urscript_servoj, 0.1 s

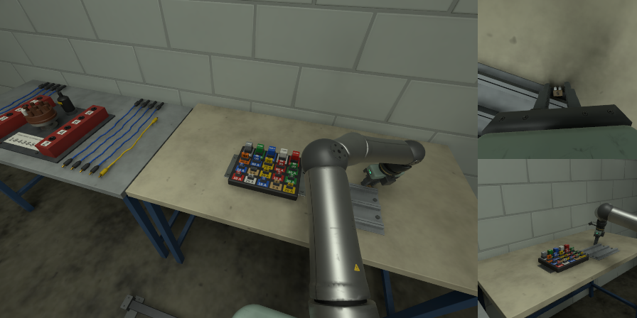R joints -19 72 -68 83 -97 -70 -86, 663 -165 15, 22 10 -97, 40 -92 0, 28. Torso joints 519. Base. Camera 10 173 688, 67 20 -71, 28 -96 0
servoj([-0.3312, 1.2481, -1.1859, 1.4567, -1.6968, -1.2183, -1.4996])
rq_move(190)
set_torso([0.519])
set_base([0.000, 0.000, 0.0000])

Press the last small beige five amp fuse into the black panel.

servoj([-0.3294, 1.2498, -1.1847, 1.4553, -1.6963, -1.2179, -1.4991])
